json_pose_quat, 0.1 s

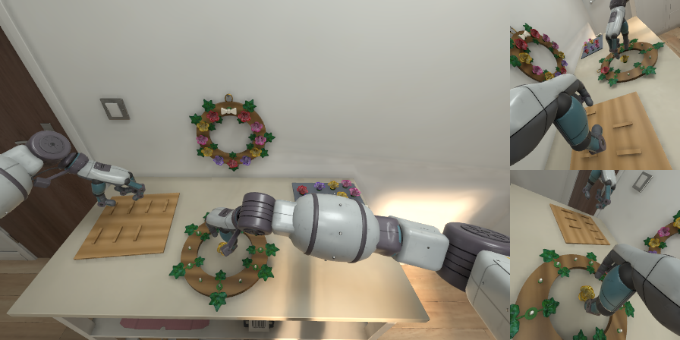R 593 105 71, 5 5 -100, 67 74 7, 35, tips 21 19 153, 21 96 154, 9 54 93. L 694 439 142, 0 0 -100, -35 94 0, 31, tips 24 -23 135, 24 -93 136, 8 -55 93. Base. Head 0 38. Camera 195 0 670, 79 0 -62, 0 -100 0
{"right": {"position": [0.593, 0.105, 0.071], "rotation": [0.015, 0.360, 0.932, 0.030], "gripper": 0.035, "thumb": [0.021, 0.019, 0.153], "index": [0.021, 0.096, 0.154], "middle": [0.009, 0.054, 0.093]}, "left": {"position": [0.694, 0.439, 0.142], "rotation": [0.000, 0.176, -0.984, -0.001], "gripper": 0.031, "thumb": [0.024, -0.023, 0.135], "index": [0.024, -0.093, 0.136], "middle": [0.008, -0.055, 0.093]}, "base": [0.000, 0.000, 0.000], "head": [0.000, 0.665]}

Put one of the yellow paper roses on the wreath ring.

{"right": {"position": [0.594, 0.105, 0.071], "rotation": [0.010, 0.355, 0.934, 0.034]}, "left": {"gripper": 0.030}}
